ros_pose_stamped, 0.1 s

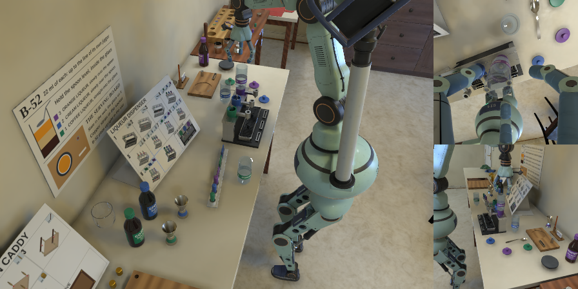R 398 -240 297, 0 1 -100, -78 -63 -1, 76, tips 0 -47 147, 40 23 147, -40 23 147. Base. Camera 112 1165 1094, 20 -71 -68, -96 -27 0
pose: {position: {x: 0.3984, y: -0.2397, z: 0.2972}, orientation: {x: -0.903, y: 0.430, z: 0.001, w: 0.003}}
gripper: {position: 0.0759}
thumb: {thumb_x: 0.0000, thumb_y: -0.0465, thumb_z: 0.1469}
index: {index_x: 0.0396, index_y: 0.0227, index_z: 0.1470}
middle: {middle_x: -0.0396, middle_y: 0.0228, middle_z: 0.1465}
base: {forward: 0.0000, left: 0.0000, turn_left: 0.000}

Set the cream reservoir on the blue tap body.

pose: {position: {x: 0.4197, y: -0.2639, z: 0.2932}, orientation: {x: -0.953, y: 0.304, z: 0.001, w: 0.003}}
gripper: {position: 0.0765}
thumb: {thumb_x: 0.0000, thumb_y: -0.0468, thumb_z: 0.1469}
index: {index_x: 0.0399, index_y: 0.0230, index_z: 0.1470}
middle: {middle_x: -0.0400, middle_y: 0.0229, middle_z: 0.1466}
base: {forward: 0.0001, left: 0.0002, turn_left: 0.000}
